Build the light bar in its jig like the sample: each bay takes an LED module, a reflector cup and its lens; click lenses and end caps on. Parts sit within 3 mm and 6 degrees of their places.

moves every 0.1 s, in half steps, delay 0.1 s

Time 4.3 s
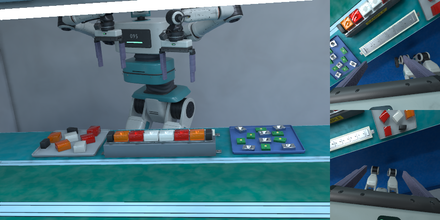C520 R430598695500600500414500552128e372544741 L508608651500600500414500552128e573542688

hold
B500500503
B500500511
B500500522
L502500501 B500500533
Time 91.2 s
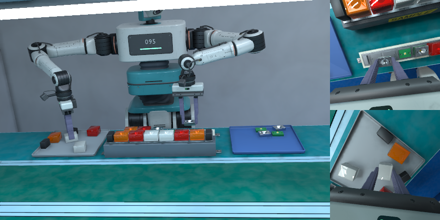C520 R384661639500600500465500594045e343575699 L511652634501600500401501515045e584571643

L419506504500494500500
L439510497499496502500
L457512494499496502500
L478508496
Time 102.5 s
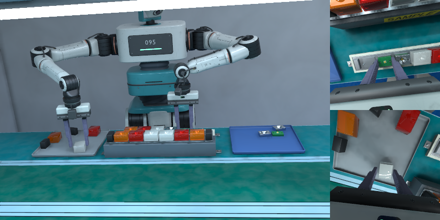C520 R399660610500600500600500506056e356576669 L511661632500600500401500510045e583576642

R500506500 L500504500
hold
hold
R501500498500500500460 L500502500500500500510
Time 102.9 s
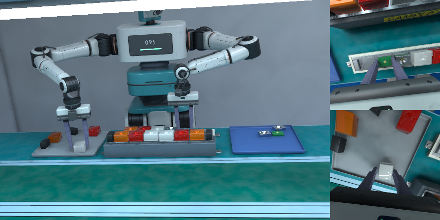C520 R399661610500600500600500506056e356576669 L511661632500600500401500510045e583576642

R500500500500500500460 L500502500500500500504
R500500500500500500460
R500500500500500500460
R500500500500500500490
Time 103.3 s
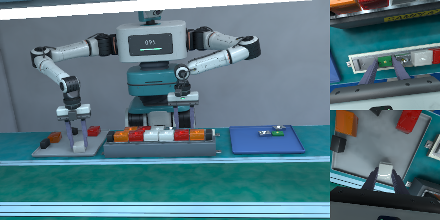C520 R399661610500600500600500507045e356576669 L511662632500600500401500510049e583576642

R500500500500500500490
R500500500500500500490
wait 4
R500478500 L500480500
R505460504500498500500 L503460499500502500500
R526462521500486500500 L516454498500510500500
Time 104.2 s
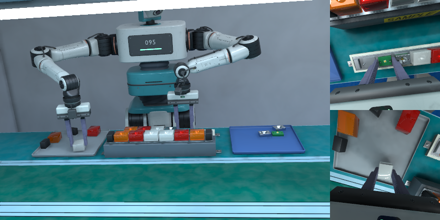C520 R400657611500600500600500507045e355575670 L511657632500600500401500511049e584574643

R548472541500472500500 L538458496500522500500
R569480553500464500500 L567470488500534500500
R582484559502462501500e512488481 L590486484501542498500e568486562
R590486555502462501500e522488468 L599496484501544498500e567492570
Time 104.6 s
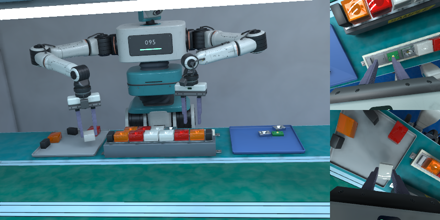C520 R414652621499600499595501532045e356573668 L525651630500600500406500534049e595570653

R593488552503462499500e528492462 L599500484500546500500e561500574
R595490549501464498500e543494452 L600504482501546498500
R598492546501464498500e549494448 L600504482501546498500
R601492538501462498500 L600506482501548498500
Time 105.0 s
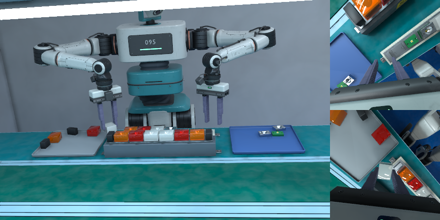C520 R435649632500600499582501558045e366571658 L547651626500600500424500565049e608571669

R601492534502462501500 L601506484501548498495
R603494528500462500500 L600508482498546499500e525500557
R606496521501462498500 L600510482498546499500
R607496513501462498500 L599512484499546497500
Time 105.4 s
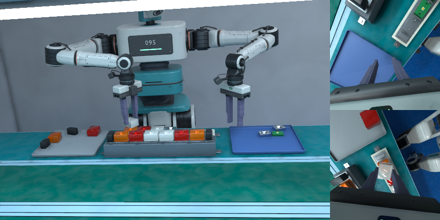C520 R458648638499600500561501579045e385570644 L569653622499600500451500587044e613572682

R605498506501462498500 L597514485499546497500
R607500497499464497500 L588514486499548497500
R605502490499464497500 L574516487499546497500
R593504483501462498500 L554518489498538499500
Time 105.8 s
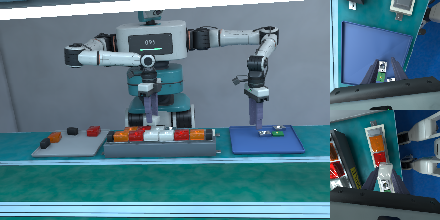C520 R482648638499600500536500593045e408572637 L589656618500600500485500599044e615574687

R577506479501462498500 L537516493500530500500
R556510479499470497500 L519510497501516498500
R538512481496478499500
R518508488498486499500 L500500500
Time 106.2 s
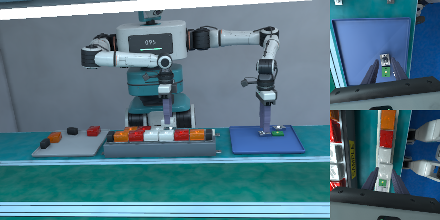C520 R495650634499600500513500599045e421574636 L594659617500600500498500600044e615574687

R505502498
hold
hold
R501510498499500497500 L500508500
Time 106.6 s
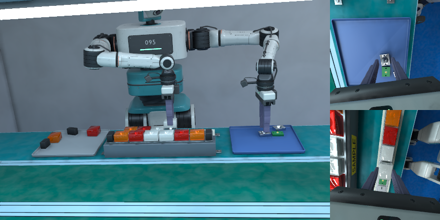C520 R496650634500600500511500599045e422574636 L594659617500600500498500600044e615574688

R501520498 L500518500
R500528500501500498500 L499524502
R500530500 L499524502
R500528500 L500516500
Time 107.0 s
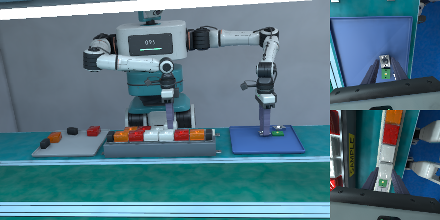C520 R496656634501600500511500599045e421577636 L594663618500600500498500600044e615575687

R500522500 L498508499500500500460
R500518500 L498502499500500500460
R500516500 L500500500500500500460
R498522499
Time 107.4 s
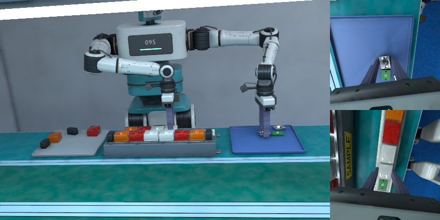C520 R496659634501600500510500599045e421579636 L594664618501600500498500600044e615575686

R498530499 L501502498500500500460
R498530499 L501502498500500500490
R498528499 L501502498500500500490
R498518499 L501502498500500500490
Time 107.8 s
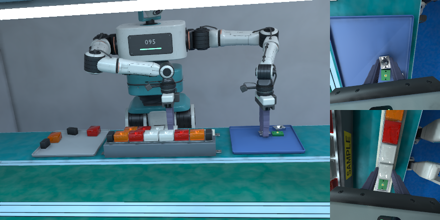C520 R496659634501600500511500599045e422579636 L594664618501600500498500600033e615575686

R498510499500500500510
R498508499500500500508
hold
hold
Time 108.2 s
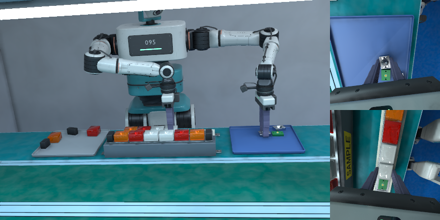C520 R496660634501600500511500599053e421579636 L594664618501600500498500600033e615575686

hold
R500498500
hold
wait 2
R500480500499500502500 L500482500
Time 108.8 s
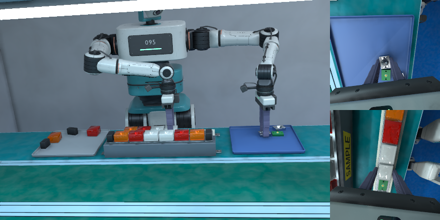C520 R496660634501600500511500599053e421579636 L594664617501600500498500600033e615575686

R493460501501498503500 L496464500
R469462507501482503500 L473460504500502500500
R439476512499466502500 L447468509
R415484518500458500500 L424476513500504500500
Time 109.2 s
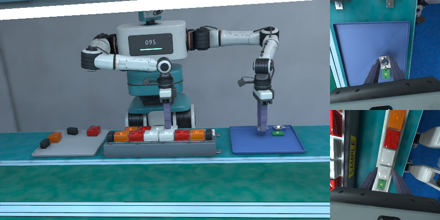C520 R489653635500600499497501600053e415575636 L588656619501600499499501600033e615574687

R402490519502456501503e448494505 L410482516e493490475
R397496521502456501500e402486523 L405486516501504503500e489490468
R394498522501454498500 L403490515501504503500e486492460
R394498522500454500500 L403492517502504501500e483494452
